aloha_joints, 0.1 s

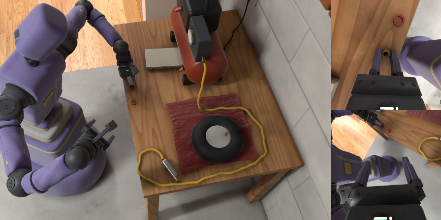R joints 88 51 -42 98 -56 90 -14, 392 -97 274, -10 79 -61, 91 -18 -38, 68. L joints -39 69 29 127 78 -43 155, 317 251 15, 41 -39 -82, -68 -73 1, 19. Torso joints 113. Camera 732 -472 1232, -17 48 -86, 92 38 3
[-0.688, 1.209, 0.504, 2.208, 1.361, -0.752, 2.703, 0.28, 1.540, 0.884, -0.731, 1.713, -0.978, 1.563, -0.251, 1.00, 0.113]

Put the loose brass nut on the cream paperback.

[-0.704, 1.183, 0.570, 2.233, 1.380, -0.805, 2.697, 0.00, 1.540, 0.885, -0.731, 1.714, -0.978, 1.563, -0.251, 1.00, 0.113]
